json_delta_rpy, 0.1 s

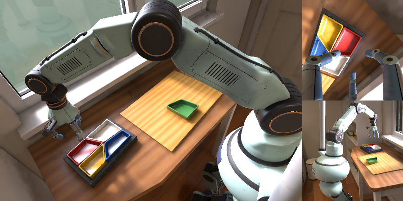R 560 280 955, 3 7 -100, 99 -12 2, 71, tips 0 -43 146, 38 22 146, -38 22 146. Base. Camera 68 443 1505, 41 -57 -71, -85 -52 -8

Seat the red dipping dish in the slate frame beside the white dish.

{"arm": {"position": {"x": -11.7, "y": -5.1, "z": 10.7}, "rotation": {"roll": 1.7, "pitch": -3.2, "yaw": -0.1}, "grip": 0.49}}
